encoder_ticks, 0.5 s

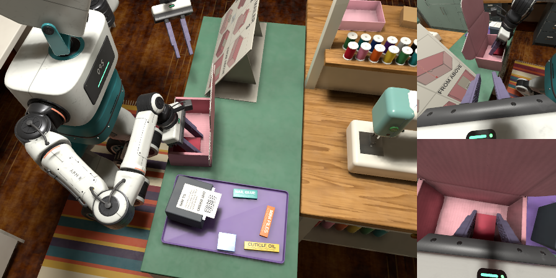R joints 85 35 -82 126 -118 92 80, 452 -86 19, 47 7 -88, 14 -99 0, 58. L joints 99 93 -75 139 -61 57 -14, 357 178 162, 38 -67 -64, -87 -49 0, 34. Torso joints 211. Base. Camera 608 -613 1016, -11 48 -87, 98 18 -2
3014,2446,1112,3480,700,3094,2962,58,3171,3101,1192,3624,1351,2693,1891,34,211,0,0,2048

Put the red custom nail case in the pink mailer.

3017,2440,1115,3451,704,3086,2941,47,3171,3101,1192,3624,1351,2693,1891,34,211,0,0,2048
